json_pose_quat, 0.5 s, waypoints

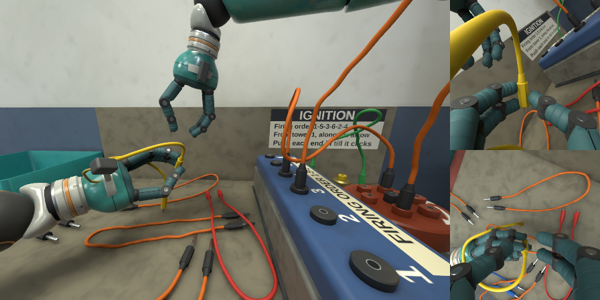R 545 58 1045, 11 30 -95, 39 -89 -24, 27, tips 0 -23 145, 12 22 147, -12 22 146. L 517 77 963, 60 -80 7, -50 -44 -74, 9, tips 0 12 145, 12 -16 146, -12 -12 147. Base. Head -4 13. Camera 201 -7 1073, 97 -7 -23, -7 -100 0
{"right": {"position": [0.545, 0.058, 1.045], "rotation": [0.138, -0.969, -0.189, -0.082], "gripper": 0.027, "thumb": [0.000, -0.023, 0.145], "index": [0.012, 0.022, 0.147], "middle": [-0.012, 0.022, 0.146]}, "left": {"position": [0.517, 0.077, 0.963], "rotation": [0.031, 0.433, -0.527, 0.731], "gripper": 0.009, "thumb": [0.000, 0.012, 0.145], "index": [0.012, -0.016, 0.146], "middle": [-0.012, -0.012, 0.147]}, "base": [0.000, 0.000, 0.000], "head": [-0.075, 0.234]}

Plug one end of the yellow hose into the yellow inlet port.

{"right": {"position": [0.543, 0.064, 1.040], "rotation": [0.139, -0.969, -0.188, -0.083]}, "left": {"position": [0.517, 0.076, 0.963], "rotation": [0.031, 0.434, -0.527, 0.730], "gripper": 0.000, "thumb": [0.000, 0.003, 0.141], "index": [0.012, -0.009, 0.144], "middle": [-0.012, -0.004, 0.144]}}
